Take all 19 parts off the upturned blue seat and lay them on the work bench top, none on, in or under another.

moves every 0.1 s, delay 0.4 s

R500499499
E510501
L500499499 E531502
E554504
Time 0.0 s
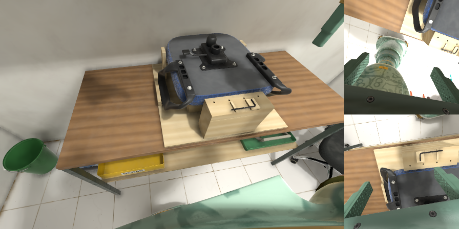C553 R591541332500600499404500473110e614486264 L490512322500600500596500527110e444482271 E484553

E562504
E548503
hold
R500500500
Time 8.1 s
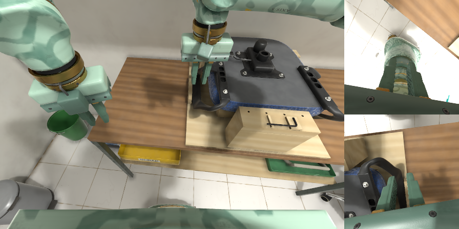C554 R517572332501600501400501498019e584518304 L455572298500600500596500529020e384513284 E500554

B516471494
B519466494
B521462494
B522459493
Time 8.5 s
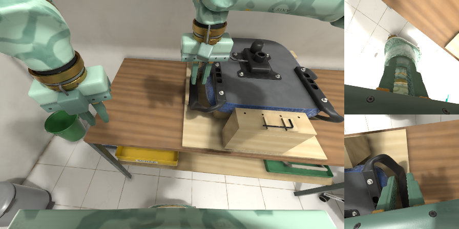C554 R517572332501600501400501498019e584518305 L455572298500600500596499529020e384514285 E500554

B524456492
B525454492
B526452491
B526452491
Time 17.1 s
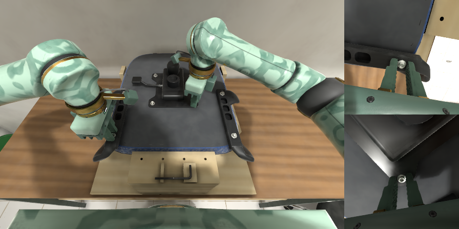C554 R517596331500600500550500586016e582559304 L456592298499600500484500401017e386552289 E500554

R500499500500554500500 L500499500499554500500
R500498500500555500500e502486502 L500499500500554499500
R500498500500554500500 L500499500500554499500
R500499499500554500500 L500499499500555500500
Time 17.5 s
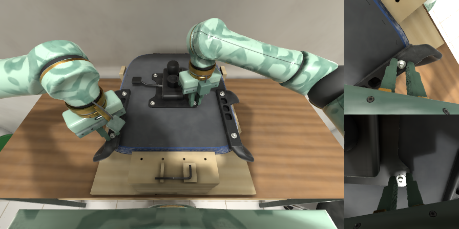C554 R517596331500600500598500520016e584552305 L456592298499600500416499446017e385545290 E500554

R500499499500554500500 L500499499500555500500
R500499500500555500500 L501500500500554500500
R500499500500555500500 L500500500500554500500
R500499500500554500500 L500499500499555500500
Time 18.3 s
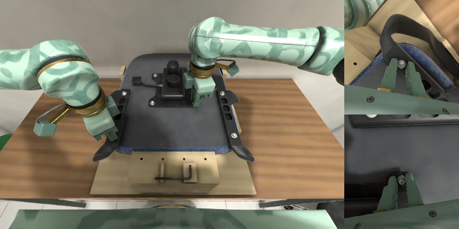C554 R517595331500600500510500401016e586537306 L456591298499600500454500589017e384534290 E500554

R500499500500554500500 L500499500499554500500
R500499500500554501500 L500499500500554500500
R500499500500554501500 L500500499500554500500
R500499499499554500500 L500500499499554500500
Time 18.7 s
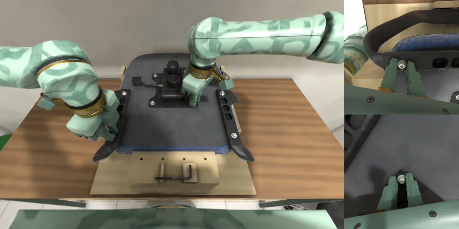C554 R517595331500600500433500426016e584530306 L456591298499600500536500593017e384529290 E500554

R500499499499554500500e494486499 L500499500499555500500
R500499500500555501500 L500499500500555500500
R500499500501555501500 L500499499500555500500
R499499499500550500484 L501500499499551500483
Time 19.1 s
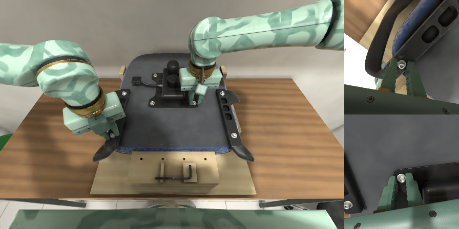C554 R517595331500600500400500499016e583522306 L456591298499600500593500537017e385525289 E500554

R499499499500531500500 L500500500499531500500
R500500500500507500500 L500499500500507500500
R500500500500479500500 L500499500501479500500
R500500500500456500500 L500499500501456500500
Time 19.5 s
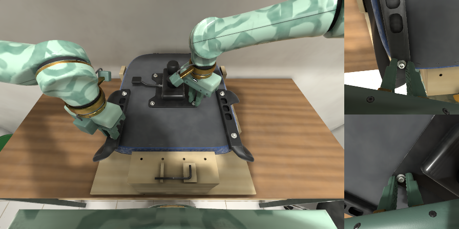C554 R517596331500600500432500573016e580515305 L455592298500600500590500456017e386521289 E500554

R500500500500446500500 L500499500500447500500
R501500500500445500500 L500499500500446500500
R501500500500445500500 L500499500501445500500
R501500500500446500500 L500499500501445500500
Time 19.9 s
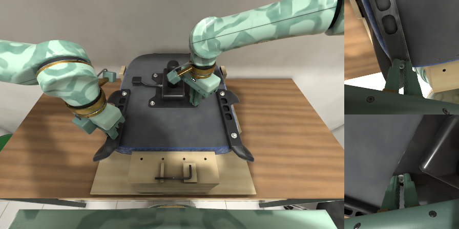C554 R517595331500600500428500570009e579514305 L456592298500600500592500461008e386520289 E500554

R501500499500446500500 L500499500501445500500
R501500499501445500500 L500499500501445500500
R501500499500446500500 L500499500501446500500
R501501499500445500500 L500499500501445500500
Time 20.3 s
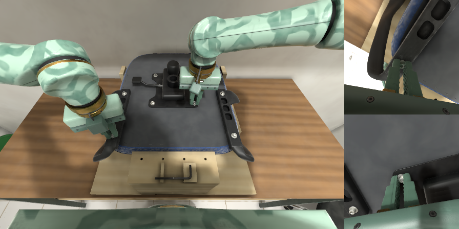C554 R517595331500600500400500493009e582522306 L456592298500600500591500542008e385524289 E500554

R502501499500445500500 L500499500501445500500
R502501499500446499500 L500499500501446500500e500506500
R502501499500446499500 L500499500501446500500
R502501499500446499500 L500499500501446500500
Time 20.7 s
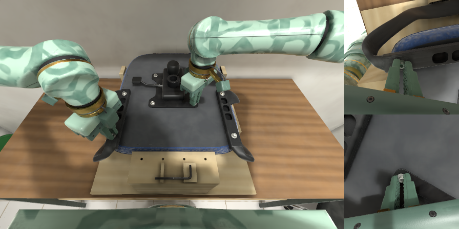C554 R516595331499600500438499422009e584529306 L456592298500600500530500595008e385529289 E500554

R502501499500445500500 L500499500500445500500
R502501499500445500500 L500499500500445501500
R502501499501446500500 L500499500501446501500
R502501499501446500500e500520498 L500499500501446501500
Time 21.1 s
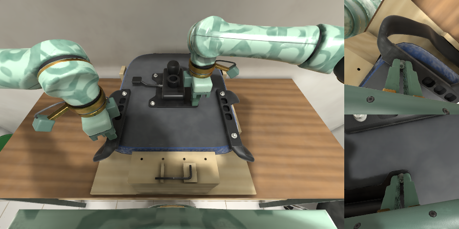C554 R516595331500600500516500401008e585536306 L456591298500600500449500586008e384533289 E500554

R502501499500446499500 L500499500501446500500
R502501499500445499500 L500499499501445500500
R502502499500446500500 L500499499500446501500
R502502499500446500500 L500499499500446501500
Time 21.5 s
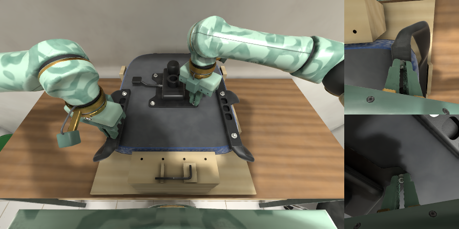C554 R516595331499600500584501446009e585543306 L456591298500600500402500520008e384538290 E500554

R502502499500446500500e496519497 L500499500500446500500
R502502498500445499500 L500499499500445500500
R502502498500445499500 L500499499500445500500
R502502498499445500500e494519496 L500499499500446501500
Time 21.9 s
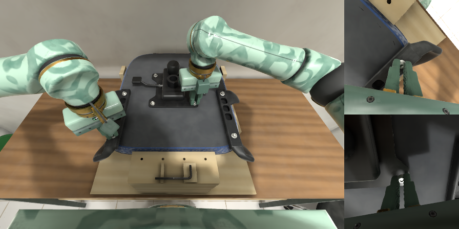C554 R516595331499600500597501526009e584550305 L456591298500600500419500441008e385544289 E500554

R502502498499446500500 L500499499500446501500
R502502498500449500500 L500499499500449501500
R502502498500469500500 L500499499500469500500
R502502498499489499500 L500499499500490500500
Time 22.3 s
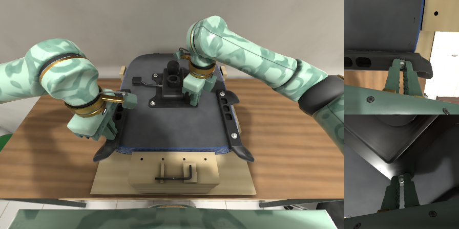C554 R516595331500600500545500589009e582558304 L456591298500600500490500401008e385550289 E500554

hold
hold
R501500499500500500500 L501499499500500500500
hold
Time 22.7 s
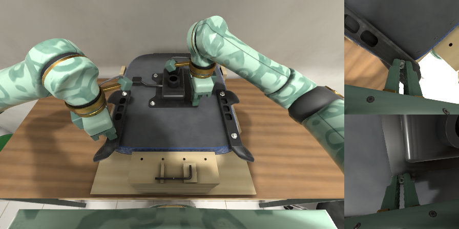C554 R516595331499600501488499599008e580564303 L456591298500600500547500412008e387556289 E500554

hold
hold
R501499499500500500500 L501499499500500500500
hold
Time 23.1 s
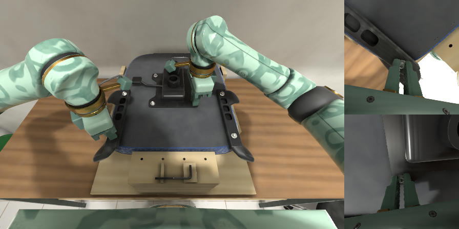C554 R516595331499600500486500599008e580564303 L456591298500600500548500412008e387556289 E500554

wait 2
R501500499500501500510 L500499499500500500510
R501501499500501499508 L500500499500500500508
R501502498500505499500 L500500500500505500500
R500502498500524500500 L500500500500524500500
R500500499500545500500 L500500500500544500500
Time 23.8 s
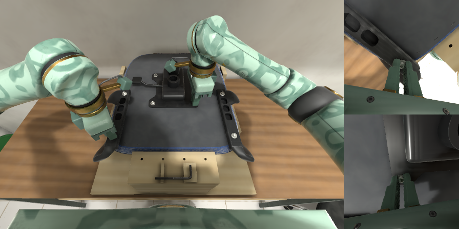C554 R517595331499600500485500599008e580564303 L456591298500600500548500412008e387556289 E500554

R500500500500553499500 L500499499500552500500
R500500500500554500500e505485503 L500499499500554500500
R500499500500554500500 L500499500500554500500
R500499499500555500500 L500499500500554500500
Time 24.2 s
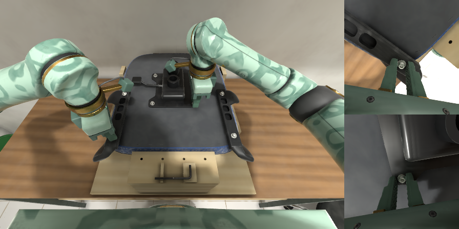C554 R517595331500600500502500600016e580563303 L456592298500600500534500406016e386555289 E500554

R500498499500555500500 L500499500500555500500
R500499500500554500500e503486502 L500500500500554500500
R500499500501554500500 L500500499500554500500
R500499500501554500500 L500499499500554500500
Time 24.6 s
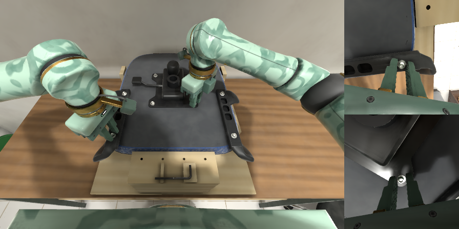C554 R517596331500600500574500567016e583555305 L456592298500600500454499411016e385548289 E500554

R500499500500554500500 L500499500499554500500
R500499500500554500500 L500499500499554500500
R500499500500554500500 L500499499500554499500
R500499499500554500500 L500500499500555499500
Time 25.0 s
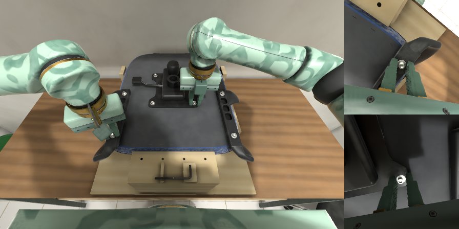C554 R517596331500600500599500489016e585548305 L456592298499600500403499475016e384541290 E500554

R500499499500555500500 L500500500500555500500
R500499499500555500500 L500499500500554500500
R500499500500554501500 L500499500500554500500
R499499500500554501500e498487500 L500499499499555500500
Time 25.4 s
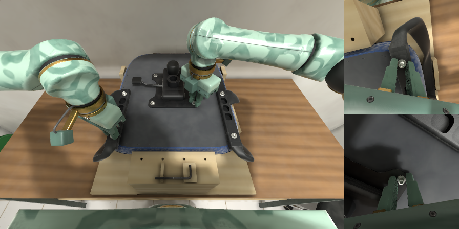C554 R517596331500600500559500419016e585540306 L456591298500600500416500554016e384536290 E500554

R499499500500554500500 L500500499499555500500
R500499500500554500500 L500500500500554500500
R500499500500555500500 L500499500500554500500
R500499499500554501500 L500499499499554500500
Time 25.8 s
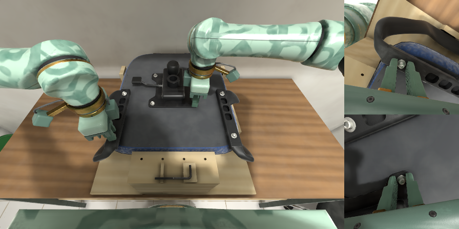C554 R517596331500600500479500402016e585533306 L456591298500600500484500599016e384531289 E500554

R500499499500554501500 L500500499499555500500
R500499499499554500500 L500500499500555500500
R500499500499555500500 L500499500500554500500
R499499500500554501500 L500499500500554500500
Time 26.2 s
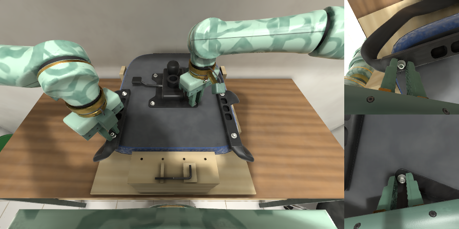C554 R517596331500600500414500450016e583526306 L456592298500600500562500578016e385527289 E500554

R499499500500554501500 L500499500499555500500
R500499499500551500483 L500499499499551500484
R500499500500531500500 L500500499500531500500
R500499500500507500500 L500500499500507500500
